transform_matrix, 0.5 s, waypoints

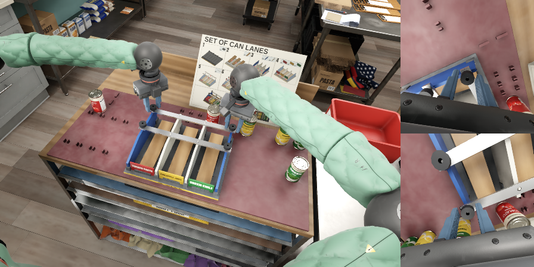R 798 -134 113, 0 0 -100, -4 100 0, 33. L 729 164 115, 0 0 -100, 91 -42 0, 33. Camera 190 -282 756, 60 27 -75, 48 -87 7
right matrix: -0.999 -0.043 -0.001 0.798 -0.043 0.999 -0.005 -0.134 0.001 -0.005 -1.000 0.113; gripper: 0.033
left matrix: 0.422 0.906 -0.002 0.729 0.906 -0.422 0.000 0.164 -0.001 -0.002 -1.000 0.115; gripper: 0.033

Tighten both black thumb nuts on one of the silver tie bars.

right matrix: -0.458 -0.889 0.001 0.799 -0.889 0.458 0.003 -0.134 -0.003 0.001 -1.000 0.113
left matrix: -0.581 0.814 -0.004 0.729 0.814 0.581 -0.004 0.164 -0.001 -0.006 -1.000 0.114
